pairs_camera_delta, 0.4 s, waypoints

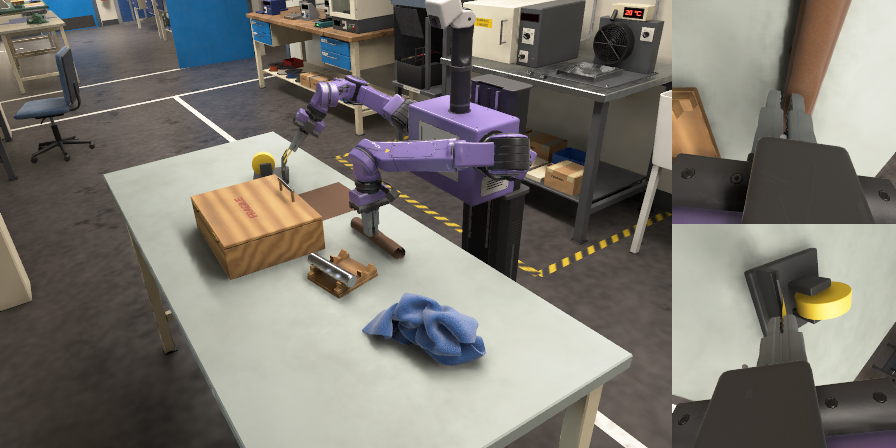R -143 -262 1821, -54 76 35, -83 -44 -33, 1. L 94 16 1441, 8 87 48, 86 -30 40, 8. Base. Camera 1644, -8 -87 -48

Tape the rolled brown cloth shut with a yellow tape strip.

R: position x=+1 y=-1 z=-1 grip=-1 | L: position x=-3 y=+5 z=+0 rotation rx=+0.0 ry=+0.0 rz=+0.1 grip=+1 | base forward=+0 left=+0 turn_left=+0.0
